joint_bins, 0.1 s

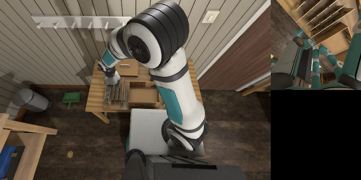R joints -48 30 116 0 34 136, 366 353 289, 1 0 -100, 3 -100 0, 14, tips 0 -16 146, 113 -36 129, 9 12 146, -9 12 147, -113 -36 129. Torso joints 877. Base. Camera -9 193 1020, 43 1 -90, 4 -100 0

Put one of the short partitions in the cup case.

127 127 129 127 128 129 23 128 128 128 128 128 128 128 128 128 128 128 128 128 128 128 128 129 128 128
